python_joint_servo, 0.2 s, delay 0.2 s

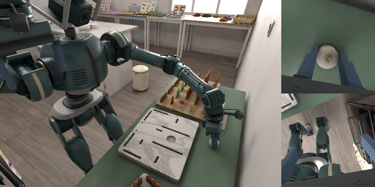R joints 157 55 -106 112 -39 112 -118, 270 -239 393, 0 0 -100, 0 -100 0, 110. L joints 78 22 -79 57 66 -78 45, 652 186 31, 26 5 -96, 18 -98 0, 36. Torso joints 364. Base. Camera 700 -355 573, -54 64 -55, 77 64 -1
right.servo_j([2.736, 0.969, -1.845, 1.959, -0.684, 1.958, -2.059])
right.gripper.move(0.110)
left.servo_j([1.355, 0.389, -1.372, 1.001, 1.151, -1.369, 0.792])
left.gripper.move(0.036)
torso.move(0.364)
base.move(0.000, 0.000, 0.000)

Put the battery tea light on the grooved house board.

right.servo_j([2.735, 0.971, -1.846, 1.964, -0.685, 1.955, -2.058])
left.servo_j([1.394, 0.459, -1.373, 1.255, 1.169, -1.477, 0.956])
left.gripper.move(0.031)
torso.move(0.365)
